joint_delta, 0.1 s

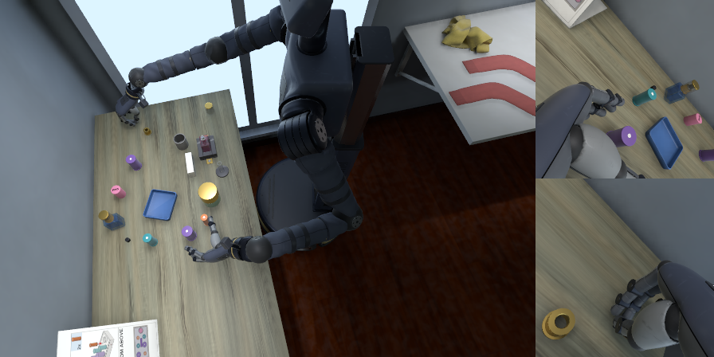R joints 60 5 -46 34 47 -48 -10, 745 -92 24, 0 0 -100, 90 44 0, 0, tips 15 42 123, 24 54 125, 6 54 124, -10 40 64, -21 40 58. L joints -33 19 48 126 72 -58 61, 373 417 147, 64 -70 -32, -58 -71 40, 96, tips 15 12 123, 21 -106 124, 4 -106 125, -13 -107 122, -28 -104 102. Torso joints 716. Base. Camera 120 673 1107, 5 -43 -90, -100 -4 -3

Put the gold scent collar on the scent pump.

R488524494580479461550534t500479501i501518500m500518501r500500502l500500501 B500500500
